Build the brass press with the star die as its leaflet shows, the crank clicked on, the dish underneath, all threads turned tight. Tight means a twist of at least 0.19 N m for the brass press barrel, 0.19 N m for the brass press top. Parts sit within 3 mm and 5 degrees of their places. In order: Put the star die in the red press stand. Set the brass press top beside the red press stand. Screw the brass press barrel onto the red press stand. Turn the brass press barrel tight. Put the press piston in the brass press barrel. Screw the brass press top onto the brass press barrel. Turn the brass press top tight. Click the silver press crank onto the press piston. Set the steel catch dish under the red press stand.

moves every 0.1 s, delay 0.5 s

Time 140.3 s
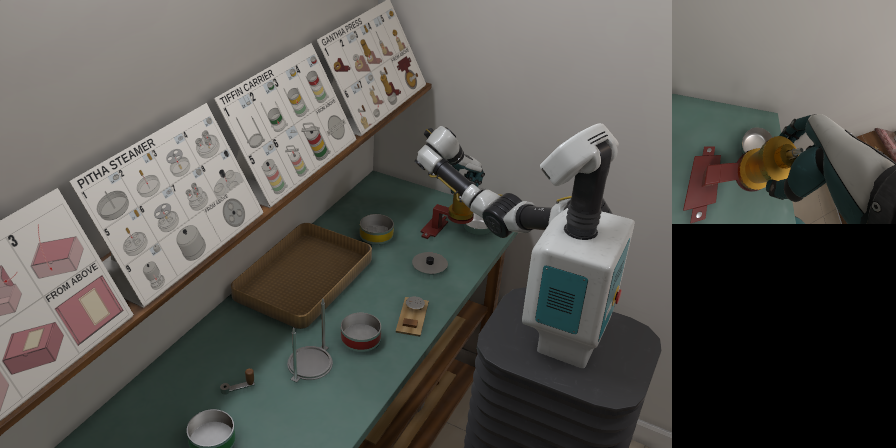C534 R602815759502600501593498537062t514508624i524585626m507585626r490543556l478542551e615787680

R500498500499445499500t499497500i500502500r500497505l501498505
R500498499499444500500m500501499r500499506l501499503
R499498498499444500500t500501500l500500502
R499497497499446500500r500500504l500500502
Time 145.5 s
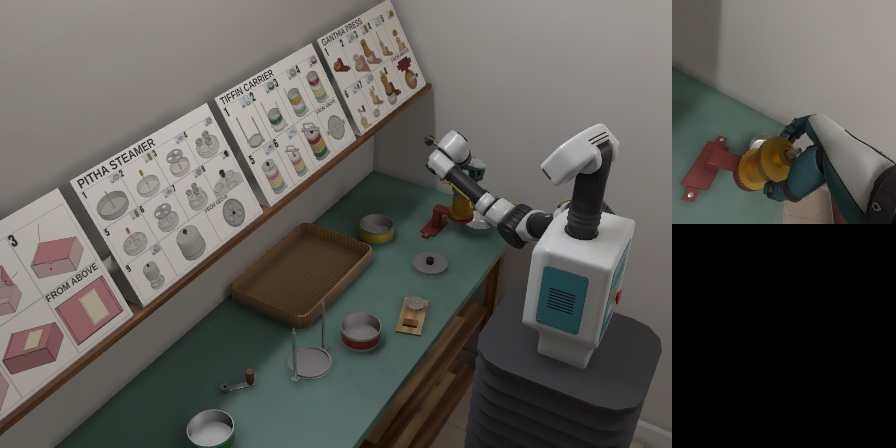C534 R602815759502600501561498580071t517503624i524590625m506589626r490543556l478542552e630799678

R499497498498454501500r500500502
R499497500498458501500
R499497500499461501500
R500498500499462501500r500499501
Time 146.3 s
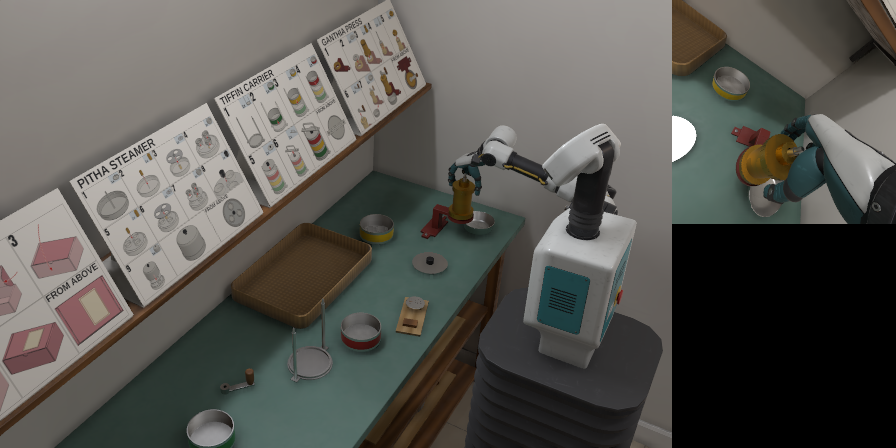C534 R602815759503600501423502564077t515501624i524593625m506593626r490541565l479539559e675779686

R500498498500481499500
R501498498500483499500
R501498498500483500500
R501498498500483500500
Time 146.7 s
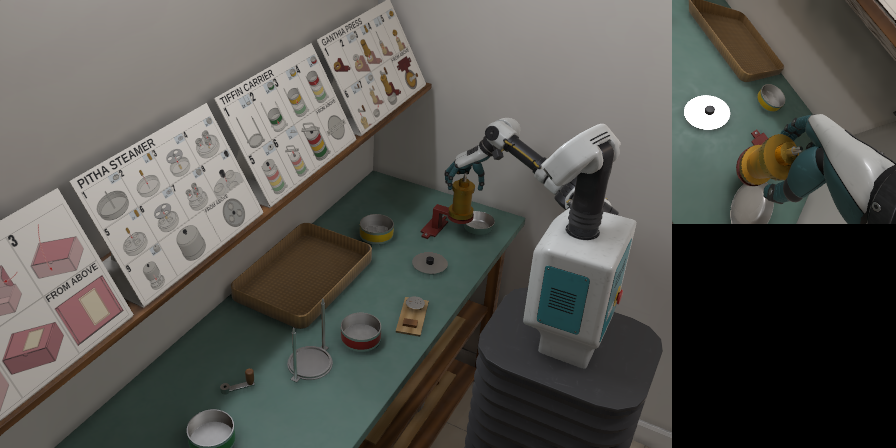C534 R603815760502600501401502511077t515501624i524593625m506593626r490540566l479539559e663780690

R501498497500486499500t500510500i500492500m500492500
Rt500513500i500488500m500488500
R501498496501500500500t500513500i500488500m500488500
R502498496501502500500t500501500i500501500m500501499
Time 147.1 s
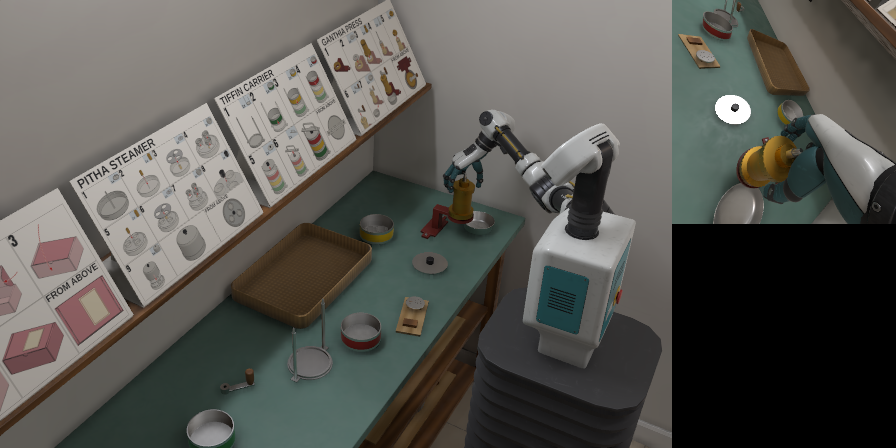C534 R602815759502600501402502479077t515501624i524593625m506593626r490540566l479539559e647777692

Rt501511500i499498500m500498499r500500498l500500499
Rt502519499i499493500m500493498r500500497l501500497
Rt502521498i499490500m500490499
Rt502522497i499487499m500487498r500500497l501501497
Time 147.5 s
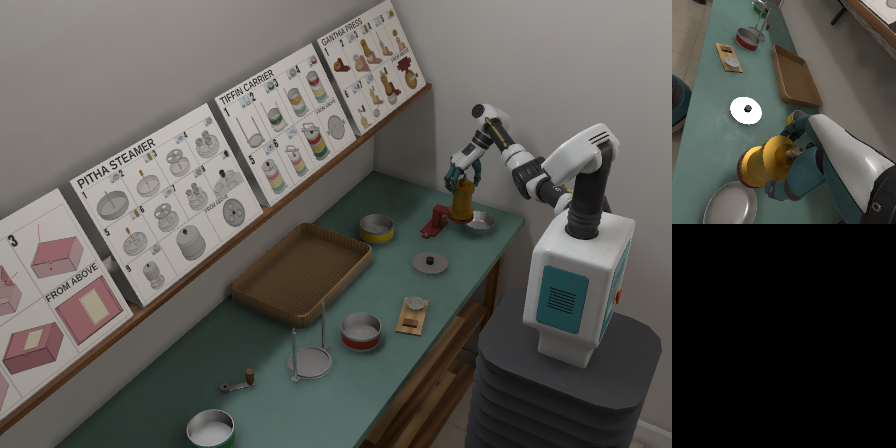C534 R602815760502600500408502460064t515507624i524587625m506587626r490540566l479539559e636769694

Rr500500497l501500497
R501497495l500500498
R501497495r500500497l500500498
hold
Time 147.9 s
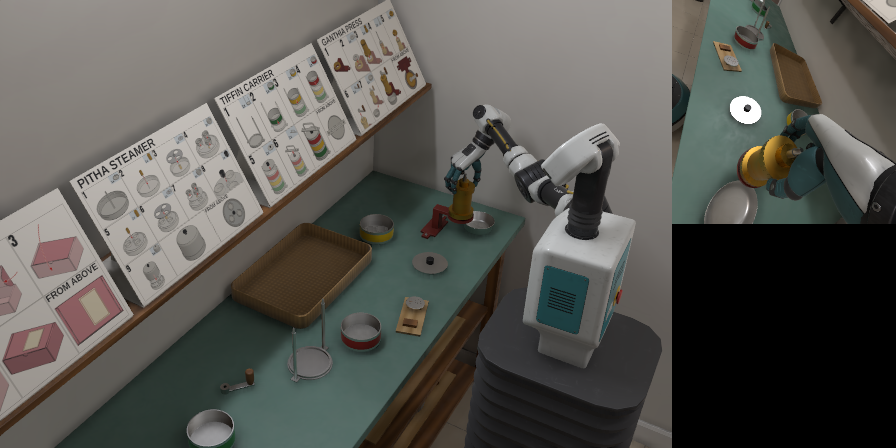C534 R602815760502600501408502462063t515510624i524587625m506588625r490540564l479539558e638771694

Rr500501497l500501498
hold
Rt503523497l500501498
R502497497500508500500t504529495i499485499m500485497r499501499
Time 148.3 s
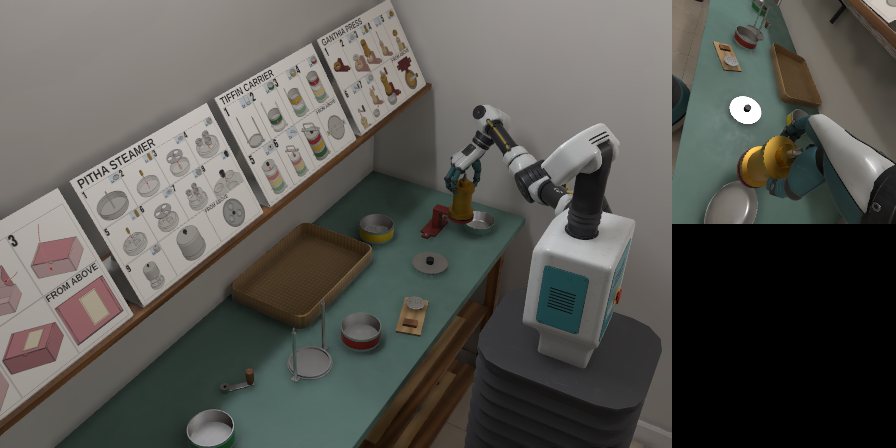C534 R602815759502600501408502462061t514510624i524586625m506586625r490540561l479539555e638772694

R502497497501517500500t504530495l500501499
R502497496501522500500r499501499
R502497496500524501500t503529495r500501499
R501497497500526501500
R501497497501531501500
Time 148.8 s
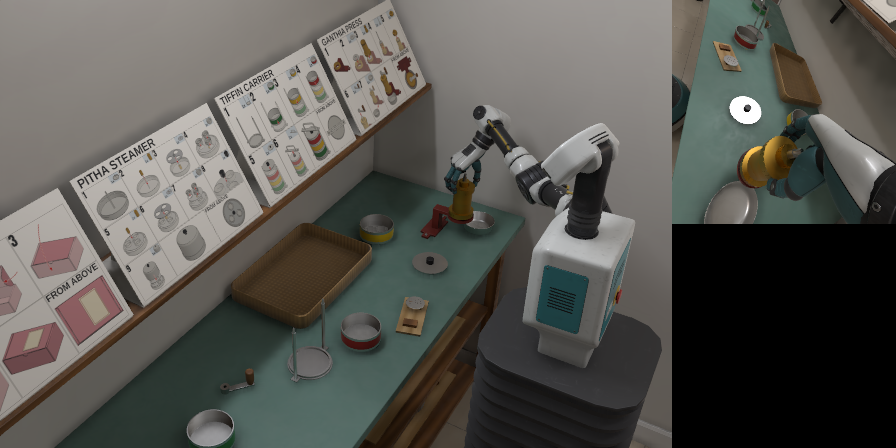C534 R602815759502600501408502462061t514509624i524586625m506586625r490541557l479540552e639772694

R501497497501535501500
R501497497501538501500
R501497497501538501500
R501497497501537501500
